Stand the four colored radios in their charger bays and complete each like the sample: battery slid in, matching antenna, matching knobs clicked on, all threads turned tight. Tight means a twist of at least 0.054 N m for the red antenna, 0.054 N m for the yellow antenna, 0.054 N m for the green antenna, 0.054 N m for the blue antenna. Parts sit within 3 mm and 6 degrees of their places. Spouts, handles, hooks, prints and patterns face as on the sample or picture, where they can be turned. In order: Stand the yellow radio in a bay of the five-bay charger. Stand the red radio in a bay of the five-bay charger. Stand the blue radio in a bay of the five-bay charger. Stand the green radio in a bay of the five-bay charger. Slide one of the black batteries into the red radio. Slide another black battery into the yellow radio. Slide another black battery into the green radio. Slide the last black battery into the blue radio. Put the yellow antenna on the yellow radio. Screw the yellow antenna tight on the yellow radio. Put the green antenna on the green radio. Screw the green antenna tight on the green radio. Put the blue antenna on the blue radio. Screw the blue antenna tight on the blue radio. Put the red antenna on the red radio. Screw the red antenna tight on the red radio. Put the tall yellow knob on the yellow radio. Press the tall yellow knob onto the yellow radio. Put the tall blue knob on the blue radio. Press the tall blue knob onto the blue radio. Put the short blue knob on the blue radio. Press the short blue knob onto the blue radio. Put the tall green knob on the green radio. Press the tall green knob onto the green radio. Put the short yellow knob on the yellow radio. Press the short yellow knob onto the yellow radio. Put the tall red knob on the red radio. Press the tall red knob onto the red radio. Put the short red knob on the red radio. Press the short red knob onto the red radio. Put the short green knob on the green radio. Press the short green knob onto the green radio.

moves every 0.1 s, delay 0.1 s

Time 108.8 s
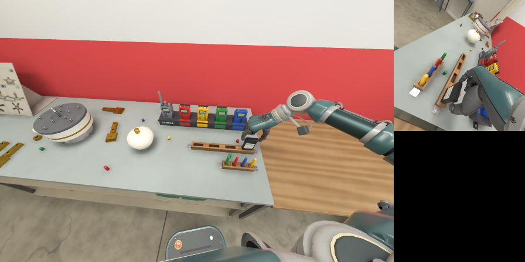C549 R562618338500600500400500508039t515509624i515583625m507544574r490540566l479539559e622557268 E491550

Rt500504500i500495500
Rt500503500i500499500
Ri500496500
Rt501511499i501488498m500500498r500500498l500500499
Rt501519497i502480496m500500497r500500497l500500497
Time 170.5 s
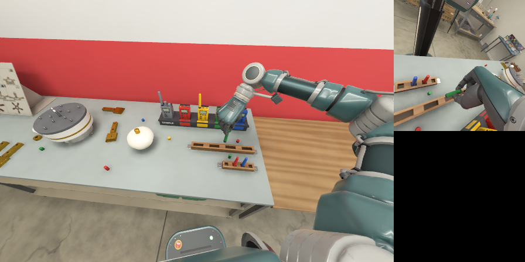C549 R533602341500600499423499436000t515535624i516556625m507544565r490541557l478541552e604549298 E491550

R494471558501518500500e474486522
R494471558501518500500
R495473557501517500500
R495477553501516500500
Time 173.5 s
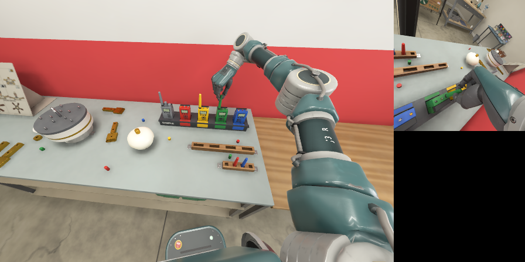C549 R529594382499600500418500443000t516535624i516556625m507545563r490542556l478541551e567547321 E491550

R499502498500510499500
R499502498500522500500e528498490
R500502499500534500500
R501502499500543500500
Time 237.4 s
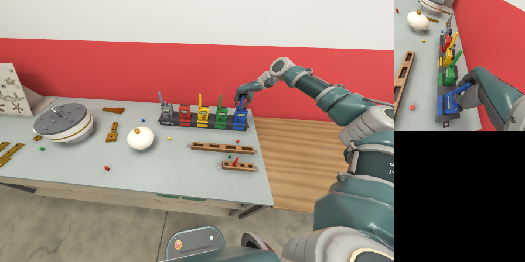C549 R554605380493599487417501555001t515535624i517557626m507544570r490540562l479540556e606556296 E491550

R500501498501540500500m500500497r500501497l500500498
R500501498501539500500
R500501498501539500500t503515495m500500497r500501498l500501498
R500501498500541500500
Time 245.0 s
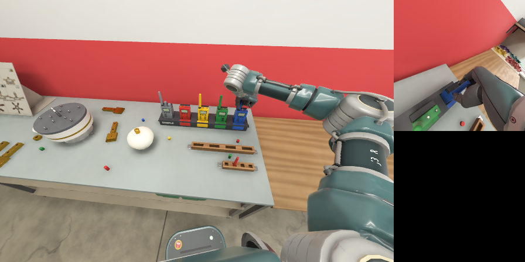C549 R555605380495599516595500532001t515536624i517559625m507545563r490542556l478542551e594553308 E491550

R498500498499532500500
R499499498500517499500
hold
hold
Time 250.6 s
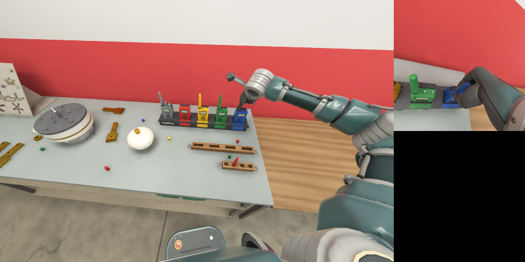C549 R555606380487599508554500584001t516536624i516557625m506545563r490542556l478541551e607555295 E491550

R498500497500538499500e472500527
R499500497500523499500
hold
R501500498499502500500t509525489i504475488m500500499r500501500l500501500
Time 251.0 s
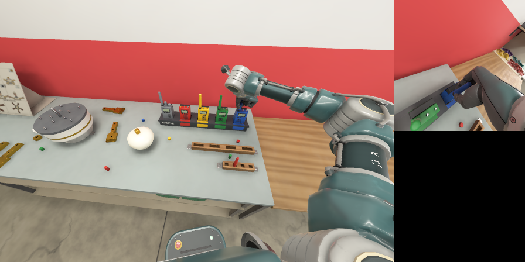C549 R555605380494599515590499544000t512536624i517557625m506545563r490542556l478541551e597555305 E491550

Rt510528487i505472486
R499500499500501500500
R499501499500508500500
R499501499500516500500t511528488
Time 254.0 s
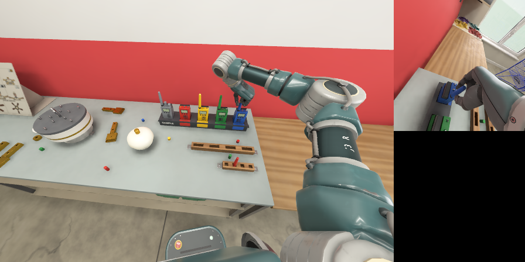C549 R554599379504599515597500475007t510531624i517561625m506545563r490543557l478542552e581550316 E491550

R499456496500489500500i499505500m500499507r500498506l500499504
R499472493498476500500t502499500m500500504r500500504l500500503
R499484488498468500500m500501504r500500502l500500503
R497493481498464500500t501500500m500500502r500500502e533496477
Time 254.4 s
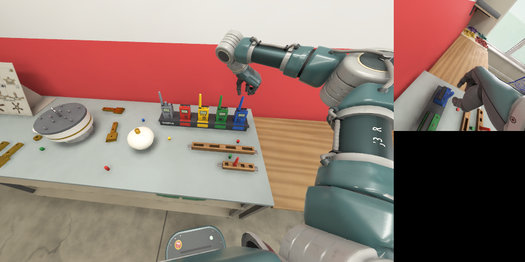C549 R555585378502599515600499491015t514526624i516568625m506544570r490540562l478540556e584534312 E491550

R495501477499463500500t501500500m500500502r500500502e535500474
R495506477499464500500m500500502r500500502l501500501e534505473
R495509478499464499500m500500502r500500502l501500501e532510473
R495510479499463499500m500500502e531512471
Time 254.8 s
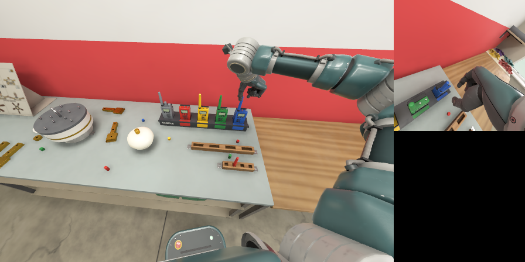C549 R553585369494599511587500549015t515526624i516568625m506544572r490540565l478540558e598533302 E491550

R495510478499463499500l500500501e530513469
R495510478499464499500e528514468
R495510478499464499500
R495509479499463499500
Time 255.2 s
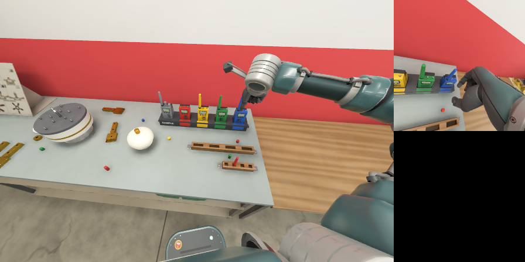C549 R551589360491599506550500587015t515526624i516568625m506544574r490540566l478540559e610538289 E491550

R495509478499463498500
R495510478500464498500
R495510478500464499500
R495510478500463499500
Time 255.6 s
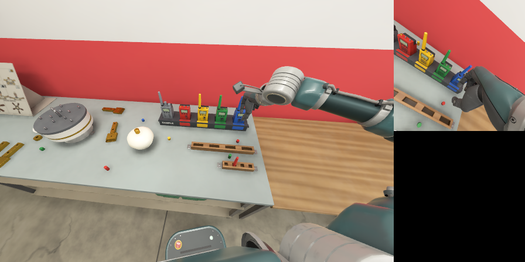C549 R549594351492600500498500600015t515526624i516568625m506544574r490540566l478540559e619545277 E491550

R495510478500463498500
R495510478500463498500
R495510478500463499500
R495510478501463499500
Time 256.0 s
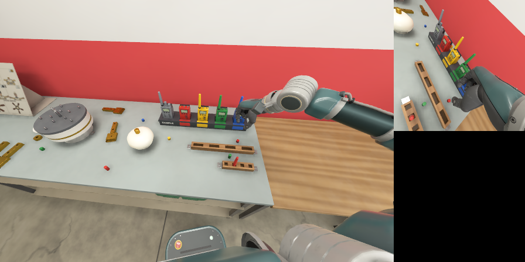C549 R547598342495600497447500585015t515526624i516568625m506544574r490540566l478540559e623550267 E491550

R494509478501463499500
R495510478501463499500
R494510477501463499500
R494510477501463499500
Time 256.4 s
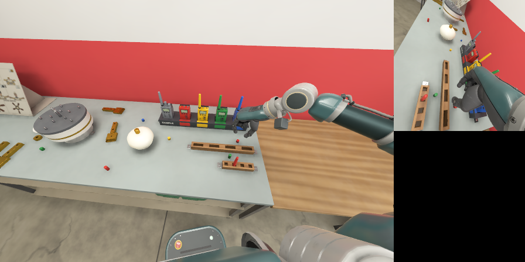C549 R545602333498600496411500546015t515526624i516568625m506544574r490540566l478540559e623551265 E491550

R494510477501463500500e496496509
R495510478502463500500e495494511
R495510478502463500500
R495511478501463500500
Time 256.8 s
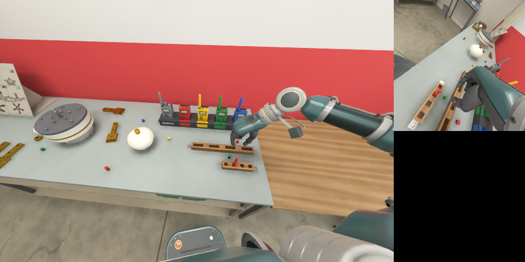C549 R543607324500600498400500494015t515526624i516568625m506544574r490540566l478540559e622551269 E491550

R496513483501466500500
R497515488501470500500
R498516492501479500500
R499515496500488500500
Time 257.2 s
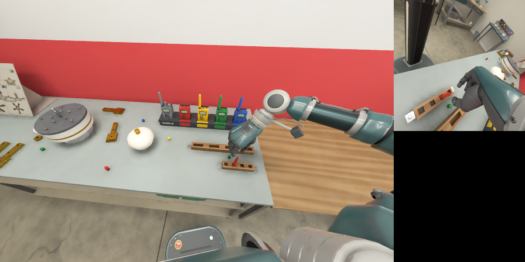C549 R542613317500600500414500449015t515526624i516568625m506544574r490540566l478540559e619550277 E491550

R500509498500495500500
R499503499
hold
hold
hold
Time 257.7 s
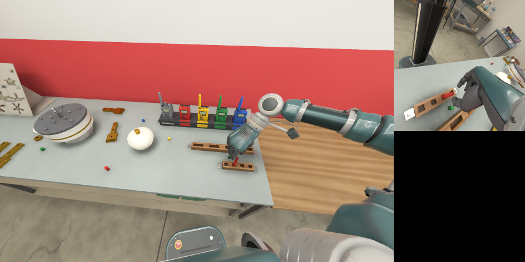C549 R542616317500600500417500443015t515526624i516568625m506544574r490540566l478540559e617551280 E491550

R501509499e499498500
R503519499
R503521500
R501517499500500499500
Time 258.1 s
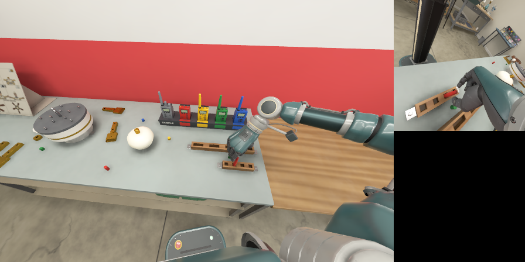C549 R543620317500600500417500444015t515526624i516568625m506544574r490540566l478540559e617550280 E491550

R499510499
hold
hold
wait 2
Rt500505500i499495500
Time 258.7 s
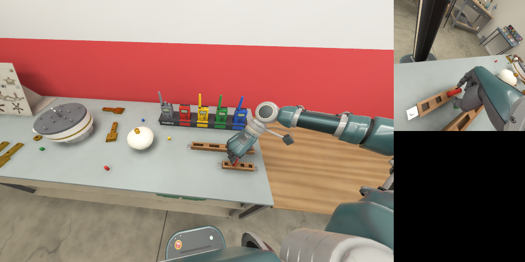C549 R543625317501600500417500444015t515526624i516568625m506544574r490540566l478540559e617551281 E491550

hold
R499499499500499500500t500505500i500495500
Rt500504500i501494500
Rt500504500i501495500
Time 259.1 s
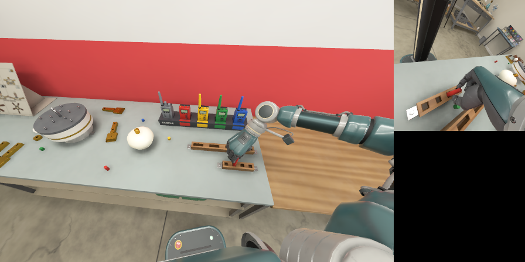C549 R543624317501600500418500443007t515531624i515563626m506544574r490540566l478540559e617551281 E491550

Rt500504500i501494500
Rt500504500i500495500
Rt500504500i500494500
Rt500503499i500496499
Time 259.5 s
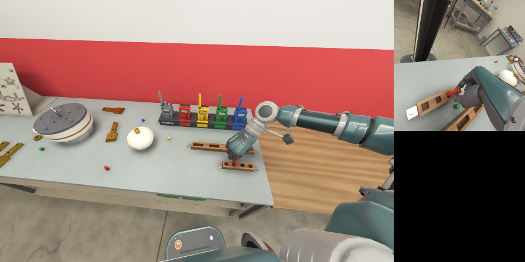C549 R543624317501600500418500443001t515534625i516558626m506544574r490540566l478540559e617551281 E491550

Rt501508497i502492496m500500498r500500498l501500498
R500500499500501500500t501513495i502488494m500500497r500500497
Rm500500497r500500497l501500497
Rt501513496i502487496m500500497r500500497
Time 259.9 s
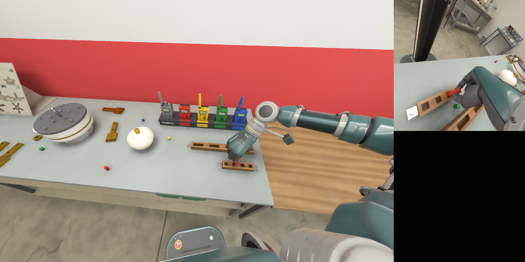C549 R544625317501600500417500444000t515536624i516556625m506544572r490540564l479540558e617551281 E491550

Rm500500497r500500497l501500498
R499498499i502487495m500500497r500500497l501500498
R499490499t502513496m500500497r500500497l500500498
R499480498
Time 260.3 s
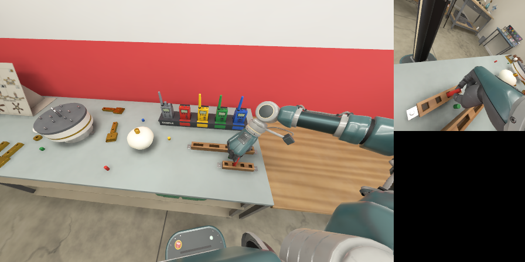C549 R543624317500600499417500444000t515536624i516556625m507544568r490540561l479540555e617551281 E491550

R499473498m500500497r500501497l500500498
R499469499
R499464499m500500497l500501498
R499460499
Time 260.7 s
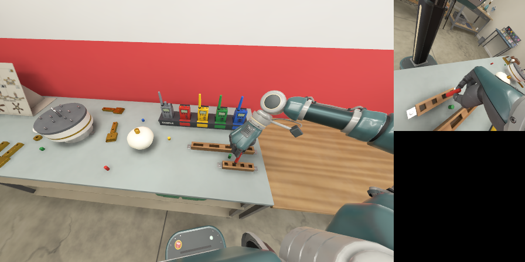C549 R543612317500600500417500444000t515536624i516556625m507544565r490541558l479540553e618550279 E491550

R499461498m500501498r500501499l500501499
R499468499l500501499e501491497
R499481499i502487495r500501499
R499493499500500500500r499501499
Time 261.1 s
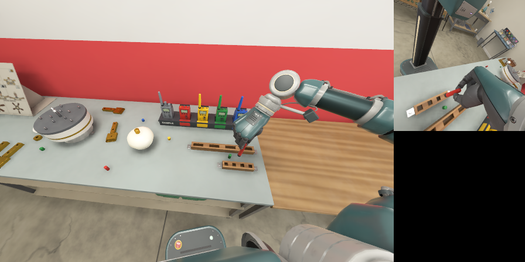C549 R543598317500600500417500444000t515536624i516556625m507545563r490542557l478541551e618547277 E491550

Rr499502499
R499500499
hold
B501505500
B504513500
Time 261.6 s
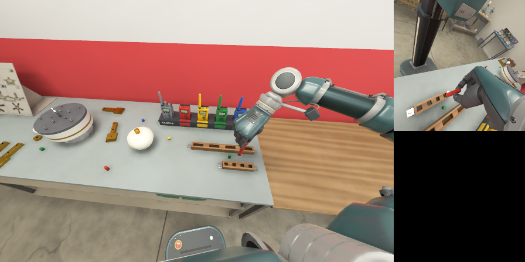C549 R543597317500600500417500444000t515536624i516556625m507545563r490543556l478542551e618546277 E491550

B507523500
B510532500
B512540500
B514547500
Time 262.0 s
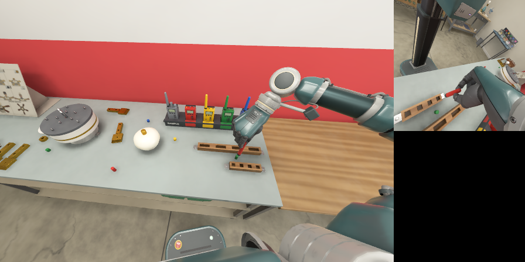C549 R543597317500600500417500444000t515536624i516556625m507545563r490543556l478542551e620546278 E491550

B516553499
B517559499
B518563499
B519566500
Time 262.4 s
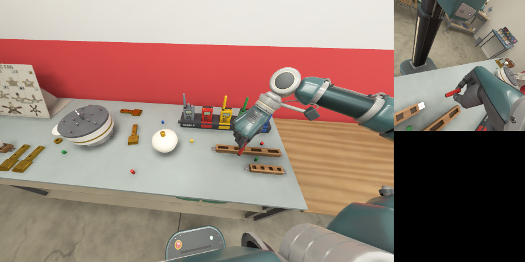C549 R543597317500600500417500444000t515536624i516556625m507545563r490543556l478542551e621546277 E491550

B520567500
B520568500
B520567499
B519564499
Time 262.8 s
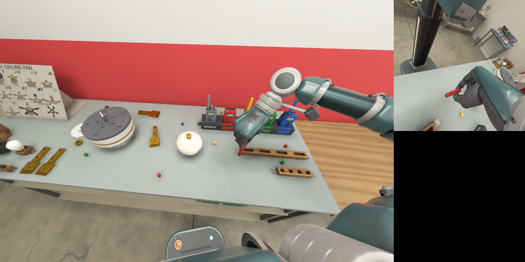C549 R543597317500600500417500444000t515536624i516556625m507545563r490543556l478542551e622546277 E491550

B518560500
B517556500
B515550500
B513543499
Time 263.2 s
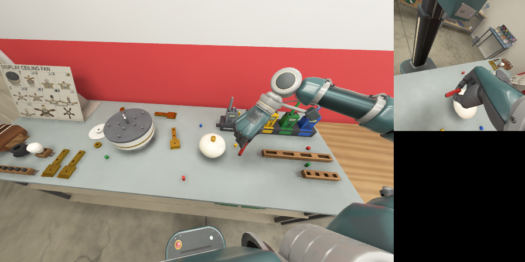C549 R544597317501600500417500444000t515536624i516556625m507545563r490543556l478542551e619546277 E491550

B510535500
B508527500
B505518500
B503509500
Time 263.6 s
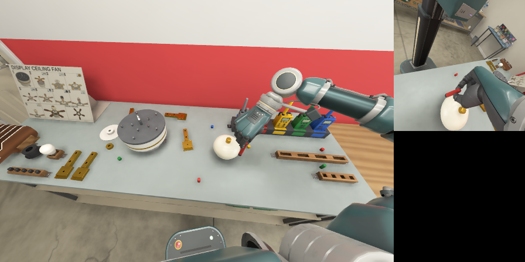C549 R544597317501600500417500444000t515536624i516556625m507545563r490543556l478542551e620546277 E491550

hold
hold
Rt502514495
hold
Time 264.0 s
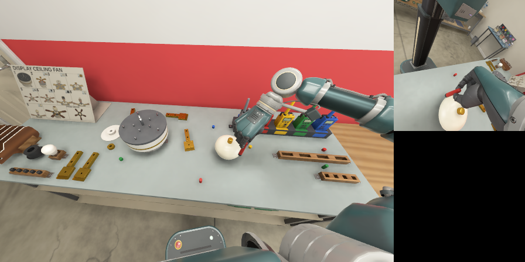C549 R544597317500600500417500444000t515536624i516556625m507545563r490543556l478542551e618546277 E491550

hold
hold
hold
hold
R504491505500504500500
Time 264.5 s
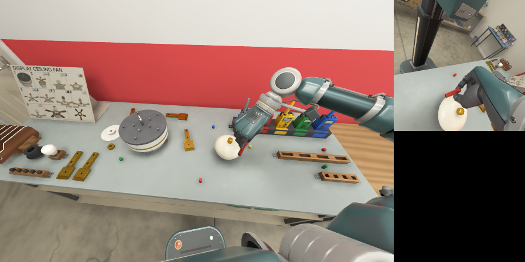C549 R543597317500600500417500444000t515536624i516556625m507545563r490543556l478542551e618546277 E491550

R510483514500508500500
R521483528500513500500
R530489540500516500500
R536491548500518500500
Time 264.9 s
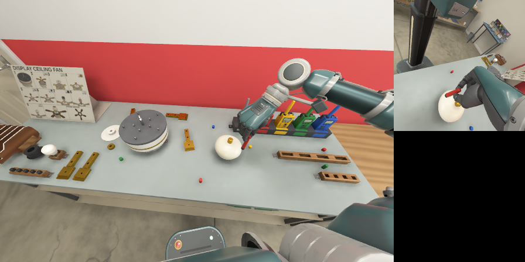C549 R548592324500600500412500453000t515536624i516556625m507545563r490543556l478542551e619546276 E491550

R538490551500519500500
R538490552501520500500e493493513
R538490552501520499500
R539489552501520499500
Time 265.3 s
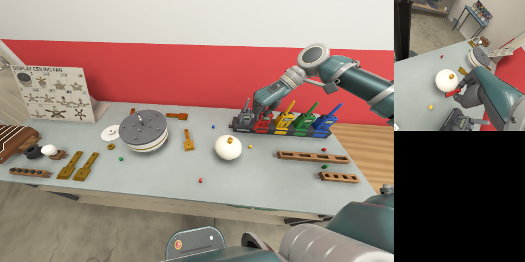C549 R564589345499600499402499479000t515536624i516556625m507545563r490543556l478542551e617544279 E491550

R538490551501519499500
R535493547501518499500
R530498540501516499500
R518508525501511499500e488499516
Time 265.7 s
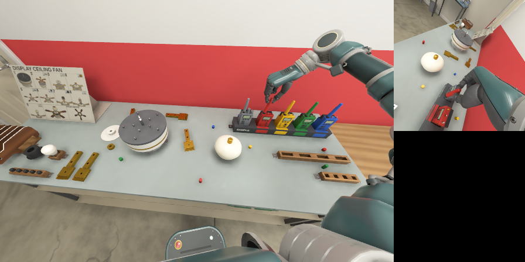C549 R580585367499600499400499507000t515536624i516556625m507545563r490543556l478542551e611542289 E491550

R507515510501506499500e495501508
R501512501
hold
hold
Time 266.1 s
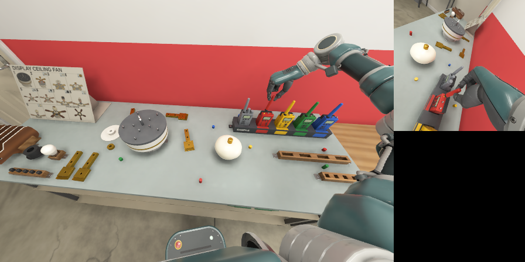C549 R585589374500600500402500518000t515536624i516556625m507545563r490543556l478542551e608542292 E491550

hold
hold
R499504499
R499508500
R499508500500496500500
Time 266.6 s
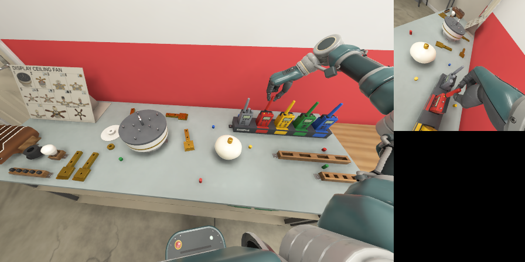C549 R585590374500600500402500517000t515536624i516556625m507545563r490543556l478542551e608542292 E491550

R498504499500491500500
R498503498500485500500
R498503498500481500500
R498503498500481500500
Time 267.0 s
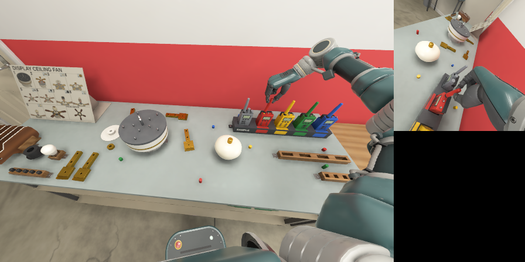C549 R585593375500600500400500505000t515536624i516556625m507545563r490543556l478542551e605543296 E491550

R498502498500484500500
R499501498500491500500
hold
hold
